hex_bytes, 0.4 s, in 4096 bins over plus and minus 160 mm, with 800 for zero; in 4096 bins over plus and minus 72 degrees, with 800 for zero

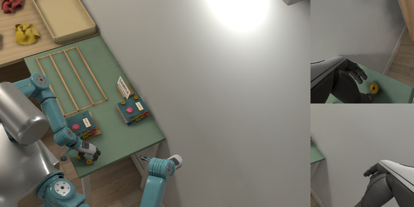R 227 1331 581, 0 100 0, 77 0 64, 72, tips 15 -12 123, 16 106 124, 6 44 74. L -132 1622 753, 0 100 0, -100 0 -9, 35, tips 15 -22 124, 24 -72 125, 6 -72 125. Base. Camera 1665, 10 82 56, 99 -12 0

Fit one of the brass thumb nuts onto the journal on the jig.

8008008008008008004178008008008008008008008008008587F98AD800800800A05800800800800800800800800800800800800
